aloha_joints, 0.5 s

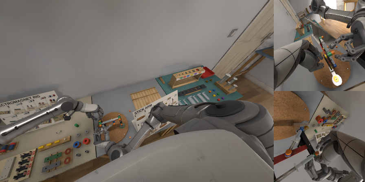R joints 33 12 -108 98 -49 -80 -13, 390 119 210, 100 -6 0, 5 86 -50, 26, tips 15 30 135, 26 71 135, 7 72 135, -11 43 71. L joints 47 53 -69 113 93 -53 -33, 466 126 214, -21 1 -98, 6 100 0, 11, tips 16 -37 134, 24 -64 135, 7 -64 135, -11 -65 131. Torso joints 945. Base. Head -24 52. Camera 124 -29 856, 56 -25 -79, -41 -91 0
[0.818, 0.931, -1.203, 1.974, 1.620, -0.929, -0.585, 0.11, 0.016, -0.037, 0.134, 0.024, -0.064, 0.135, 0.007, -0.064, 0.135, -0.011, -0.065, 0.131, 0.574, 0.204, -1.888, 1.707, -0.850, -1.389, -0.223, 0.25, 0.015, 0.030, 0.135, 0.026, 0.071, 0.135, 0.007, 0.072, 0.135, -0.011, 0.043, 0.071, 0.945, 0.000, 0.000, 0.000, -0.420, 0.908]

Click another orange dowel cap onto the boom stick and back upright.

[0.821, 0.927, -1.201, 1.965, 1.625, -0.932, -0.590, 0.11, 0.017, -0.037, 0.134, 0.025, -0.064, 0.135, 0.007, -0.064, 0.135, -0.011, -0.065, 0.131, 0.549, 0.193, -1.902, 1.714, -0.869, -1.413, -0.236, 0.25, 0.015, 0.030, 0.135, 0.026, 0.071, 0.135, 0.007, 0.072, 0.135, -0.011, 0.044, 0.071, 0.945, 0.000, 0.000, 0.000, -0.421, 0.908]
